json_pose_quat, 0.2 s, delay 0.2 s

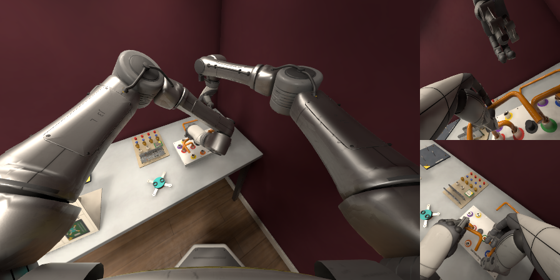R 699 4 1017, -58 -21 -79, 57 59 -57, 29, tips 15 28 135, 25 73 136, 7 73 135, -11 44 71. L 644 91 926, 36 37 -86, -61 -60 -52, 0, tips 18 -41 122, 19 -63 123, 7 -48 68, -11 -46 60. Base. Camera 138 -1 1456, 68 -1 -74, -1 -100 0
{"right": {"position": [0.699, 0.004, 1.017], "rotation": [0.233, -0.389, -0.862, 0.226], "gripper": 0.029, "thumb": [0.015, 0.028, 0.135], "index": [0.025, 0.073, 0.136], "middle": [0.007, 0.073, 0.135], "ring": [-0.011, 0.044, 0.071]}, "left": {"position": [0.644, 0.091, 0.926], "rotation": [0.250, -0.889, 0.371, -0.098], "gripper": 0.000, "thumb": [0.018, -0.041, 0.122], "index": [0.019, -0.063, 0.123], "middle": [0.007, -0.048, 0.068], "ring": [-0.011, -0.046, 0.060]}, "base": [0.000, 0.000, 0.000]}

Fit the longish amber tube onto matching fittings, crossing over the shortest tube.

{"right": {"position": [0.671, -0.021, 0.977], "rotation": [0.258, -0.424, -0.799, 0.340], "thumb": [0.015, 0.028, 0.134], "ring": [-0.011, 0.044, 0.072]}, "left": {"position": [0.612, 0.002, 0.933], "rotation": [0.284, -0.828, 0.471, -0.113], "thumb": [0.019, -0.052, 0.117], "index": [0.021, -0.052, 0.118]}}
